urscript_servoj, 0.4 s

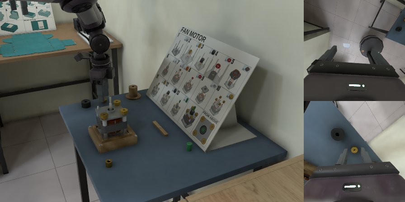R joints 80 -14 -124 44 -60 14 28, 528 60 29, 0 0 -100, 80 61 0, 40. L joints -9 123 4 112 -70 27 121, 401 425 309, 0 0 -100, 0 -100 0, 110. Torso joints 822. Base. Camera -24 -851 546, 58 67 -46, 76 -66 0
servoj([1.4002, -0.2466, -2.1603, 0.7691, -1.0526, 0.2503, 0.4844]) # right
rq_move(162) # right
servoj([-0.1600, 2.1472, 0.0687, 1.9513, -1.2302, 0.4788, 2.1032]) # left
rq_move(0) # left
set_torso([0.822])
set_base([0.000, 0.000, 0.0000])

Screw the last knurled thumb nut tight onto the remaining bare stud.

servoj([1.3463, -0.2631, -2.1276, 0.6941, -1.0725, 0.2167, 0.4261]) # right
servoj([-0.1593, 2.1476, 0.0691, 1.9515, -1.2308, 0.4796, 2.1033]) # left
set_base([0.000, 0.000, -0.0003])
